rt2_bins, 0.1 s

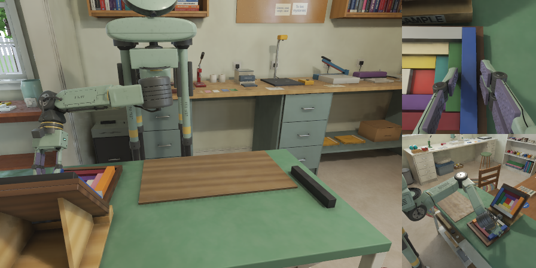R 609 -343 53, 57 -4 -82, -7 -100 0, 36. Camera 1313 30 450, -92 14 -37, 16 99 -1

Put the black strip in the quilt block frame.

0 128 128 132 128 128 128 179
